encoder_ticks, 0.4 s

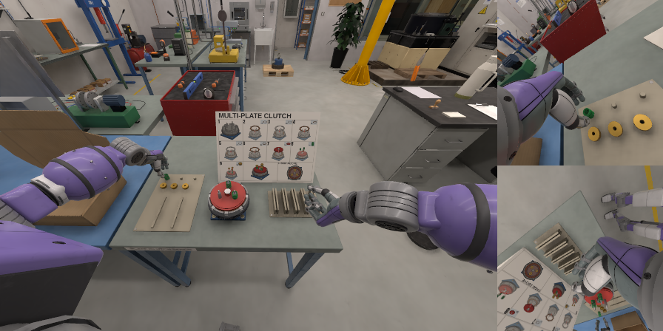R joints 89 57 -108 128 49 -44 -125, 410 -91 1021, 75 57 -33, -36 -6 -93, 14, tips 14 23 124, 24 50 125, 7 52 125, -10 43 56. L joints 30 63 -32 81 44 -49 39, 471 490 922, 0 0 -100, -92 -39 0, 33, tips 15 -23 125, 24 -71 125, 7 -71 125, -10 -41 66. Torso joints 539. Base. Head 14 45. Camera 83 19 1437, 69 17 -70, 24 -97 0
3063,2702,818,3507,2603,1551,625,14,14,23,124,24,50,125,7,52,125,-10,43,56,2387,2767,1689,2970,2551,1490,2488,33,15,-23,125,24,-71,125,7,-71,125,-10,-41,66,539,0,0,2048,2205,2556

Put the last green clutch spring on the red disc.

3063,2702,818,3507,2603,1552,625,14,13,23,124,24,50,126,7,52,125,-10,43,56,2387,2762,1687,2965,2544,1493,2488,33,15,-23,125,24,-71,125,7,-71,125,-10,-41,66,539,0,0,2048,2205,2556
